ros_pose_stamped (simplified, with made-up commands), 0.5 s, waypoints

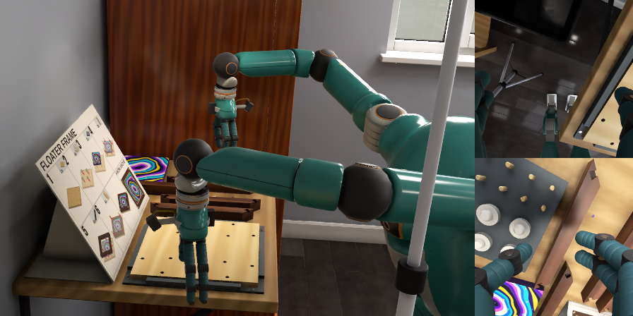R 433 -509 125, 0 0 -100, -14 99 0, 45, tips 0 -32 146, 12 30 146, -12 30 146. L 640 100 102, 1 1 -100, 0 -100 -1, 126, tips 0 75 145, 12 -74 147, -12 -74 147. Base. Camera 837 1089 736, -25 -90 -36, -97 25 5
right_pose: {position: {x: 0.4334, y: -0.5088, z: 0.1252}, orientation: {x: 0.072, y: -0.997, z: -0.001, w: 0.002}}
right_gripper: {position: 0.0453}
right_thumb: {thumb_x: 0.0000, thumb_y: -0.0320, thumb_z: 0.1455}
right_index: {index_x: 0.0115, index_y: 0.0304, index_z: 0.1464}
right_middle: {middle_x: -0.0115, middle_y: 0.0304, middle_z: 0.1464}
left_pose: {position: {x: 0.6401, y: 0.0998, z: 0.1017}, orientation: {x: -1.000, y: 0.000, z: -0.003, w: 0.006}}
left_gripper: {position: 0.1261}
left_thumb: {thumb_x: 0.0000, thumb_y: 0.0751, thumb_z: 0.1454}
left_index: {index_x: 0.0115, index_y: -0.0740, index_z: 0.1466}
left_middle: {middle_x: -0.0115, middle_y: -0.0740, middle_z: 0.1465}
base: {forward: 0.0000, left: 0.0000, turn_left: 0.000}

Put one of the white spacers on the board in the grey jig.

right_pose: {position: {x: 0.4504, y: -0.5723, z: 0.0858}, orientation: {x: 0.079, y: -0.997, z: 0.004, w: 0.000}}
right_gripper: {position: 0.0457}
right_thumb: {thumb_x: 0.0000, thumb_y: -0.0319, thumb_z: 0.1451}
right_index: {index_x: 0.0115, index_y: 0.0308, index_z: 0.1465}
right_middle: {middle_x: -0.0115, middle_y: 0.0308, middle_z: 0.1465}
left_pose: {position: {x: 0.6400, y: 0.0998, z: 0.1016}, orientation: {x: -1.000, y: 0.000, z: -0.003, w: 0.006}}
